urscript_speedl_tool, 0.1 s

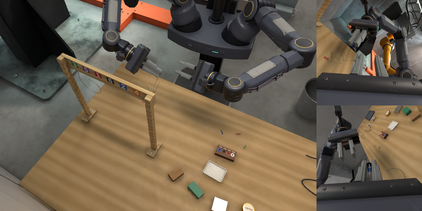R -26 750 656, 82 37 -44, -55 71 -44, 11. L 62 718 650, -79 14 60, 35 -71 62, 25. Camera 979, -3 83 55, 100 3 0

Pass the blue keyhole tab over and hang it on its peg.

speedl(in_tool([0.033, -0.130, 0.039, 0.57, 0.22, -0.15]), a=5) # right
rq_move(255) # right
speedl(in_tool([0.000, 0.000, 0.000, 0.00, 0.00, 0.00]), a=5) # left
rq_move(196) # left
